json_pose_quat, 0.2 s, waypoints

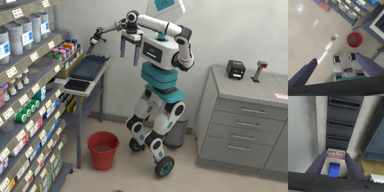R 183 -868 43, 30 -29 -91, 71 71 0, 59. L 428 106 381, 0 0 -100, 0 -100 0, 128. Base. Camera 1307 1252 952, -59 -64 -49, -78 62 12
{"right": {"position": [0.183, -0.868, 0.043], "rotation": [0.198, 0.374, 0.902, -0.082], "gripper": 0.059}, "left": {"position": [0.428, 0.106, 0.381], "rotation": [0.001, 1.000, 0.000, 0.000], "gripper": 0.128}, "base": [0.000, 0.000, 0.000]}

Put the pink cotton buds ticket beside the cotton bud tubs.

{"right": {"position": [0.186, -0.865, 0.080], "rotation": [0.198, 0.375, 0.902, -0.082], "gripper": 0.054}}
